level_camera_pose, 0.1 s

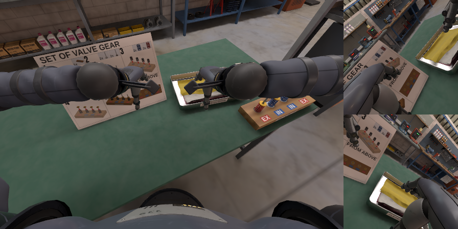R 107 357 349, -3 98 20, -16 -21 97, 96, tips 15 -12 123, 21 106 124, 4 106 126, -13 107 121, -27 103 103. L -108 357 349, 3 98 20, -15 21 -97, 96, tips 15 12 123, 21 -105 124, 4 -106 126, -12 -107 122, -28 -104 102. Base. Head 0 55. Camera 539, 0 82 57, 100 0 0
R527589337497598520484479597096t500500500i500500500m500500500r500500500l500500500 L473589337503598520485521403096t500500500i500500500m500500500r500500500l500500500 B500500500 E500500

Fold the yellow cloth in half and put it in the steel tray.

done
